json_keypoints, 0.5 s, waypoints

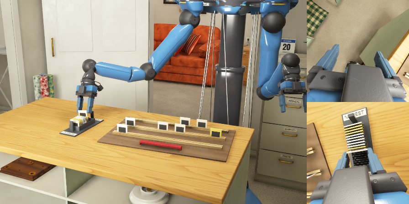R 554 -618 77, 44 6 -89, -13 -98 -13, 49. L 411 344 147, 45 17 -88, 36 -93 0, 94. Base. Camera 1997 205 629, -91 -29 -30, -31 95 1
{"right": {"points": [500.2, -624.9, 184.4, 558.0, -583.7, 81.6, 549.3, -651.7, 72.7]}, "left": {"points": [357.4, 323.2, 252.3, 431.1, 290.3, 146.9, 390.4, 396.8, 146.8]}, "base": [0.0, 0.0, 0.000]}

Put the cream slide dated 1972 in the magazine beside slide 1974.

{"right": {"points": [502.2, -607.2, 159.4, 557.8, -581.6, 51.3, 549.7, -645.3, 51.1]}, "left": {"points": [357.3, 323.2, 252.3, 431.1, 290.4, 146.8, 390.4, 396.8, 146.7]}, "base": [0.2, -0.1, 0.000]}
